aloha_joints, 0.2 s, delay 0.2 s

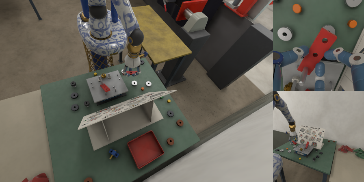R joints 11 26 23 113 -15 43 41, 475 59 103, 1 -1 -100, 94 -33 1, 27, tips 0 -27 146, 15 12 143, -14 12 144. Torso joints 575. Base. Camera 914 -191 725, -42 31 -85, 42 90 12
[0.188, 0.449, 0.405, 1.977, -0.270, 0.755, 0.712, 0.19, 0.000, -0.027, 0.146, 0.015, 0.012, 0.143, -0.014, 0.012, 0.144, 0.575, 0.000, 0.000, 0.000]

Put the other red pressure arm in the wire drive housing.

[0.193, 0.421, 0.250, 1.926, -0.157, 0.807, 1.074, 0.09, 0.000, -0.017, 0.143, 0.011, 0.007, 0.141, -0.011, 0.006, 0.141, 0.575, 0.000, 0.000, 0.000]
